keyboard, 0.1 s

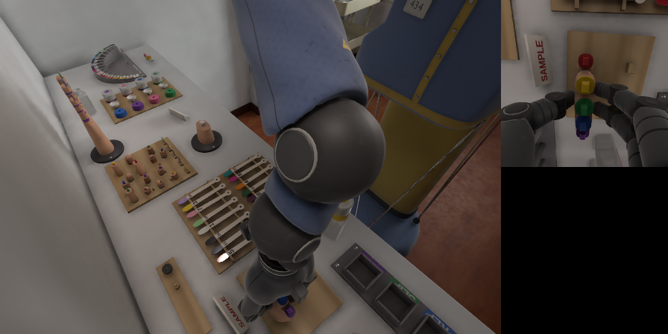R 23 508 134, -1 100 0, 82 1 57, 20, tips 0 -22 176, 15 19 178, -15 21 177. Base. Camera 1365, -4 75 66, 100 5 0

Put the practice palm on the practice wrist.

> r3 s1 x16
